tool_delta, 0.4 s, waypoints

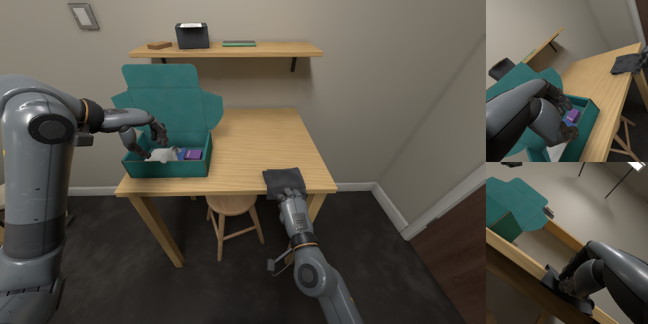R 116 463 344, -9 52 85, -6 -85 52, 0, tips 17 37 124, 24 52 125, 6 53 125, -13 53 121. L -230 287 375, 12 98 18, -55 21 -81, 31, tips 17 -23 123, 26 -71 125, 6 -71 125, -15 -71 121. Base. Head 0 42. Camera 1253, 0 67 74, 100 0 0

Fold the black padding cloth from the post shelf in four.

R503499501500498501500t501511498i499493498m500494499r500495500 L500500500500500500499t500500500i500500500r500500500 B500500500 E499500
